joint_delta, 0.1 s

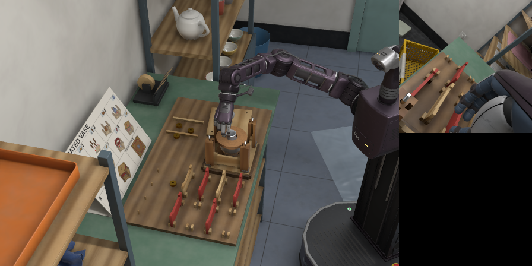R joints 115 38 -103 63 124 -68 -30, 604 -167 220, 0 0 -100, 61 79 0, 15, tips 13 25 104, 20 53 105, 5 53 106, -8 34 56, -18 33 50. Torso joints 546. Base. Camera 1174 1102 1468, -25 -70 -67, -93 37 -4

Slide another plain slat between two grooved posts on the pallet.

R502495496491507495496501t500500500i500500500m500500500r500500500l500500500 B500500500
